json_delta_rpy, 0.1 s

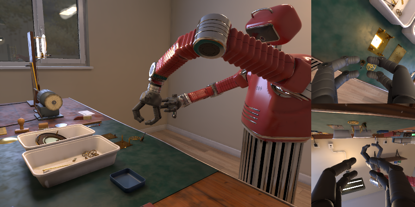R 522 -94 141, 50 86 0, -86 50 0, 30, tips 18 -23 147, 18 23 146, -18 23 146, -18 -23 146. L 587 102 103, 26 8 -96, 95 -17 24, 14, tips 18 15 131, 18 -15 131, -18 -16 131, -18 16 131. Camera 440 992 375, 11 -97 -20, -99 -11 2

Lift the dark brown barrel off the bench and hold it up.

{"left": {"position": {"x": -3.1, "y": -11.2, "z": -1.4}, "rotation": {"roll": -0.3, "pitch": -2.8, "yaw": 2.8}}}
